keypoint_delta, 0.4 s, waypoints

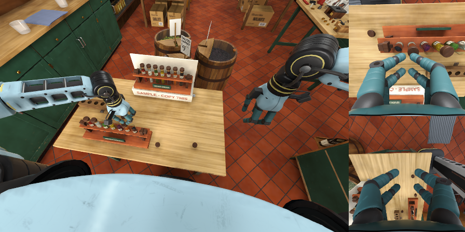R 271 374 224, 0 100 0, -17 0 -98, 30, tips 19 -23 131, 19 23 131, -19 23 131, -19 -23 131. L -226 512 284, 0 100 -1, -98 1 19, 7, tips 18 13 130, 19 -10 130, -19 -10 130, -19 11 130. Base. Head 9 59. Camera 686, 0 86 51, 100 0 0

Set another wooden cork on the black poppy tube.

R502500499498500496500500505t500500500i500500500m500499499r500500499 L652518465485500514516499489t500508501i500489501m500489501r500511501 B500500500 E501500
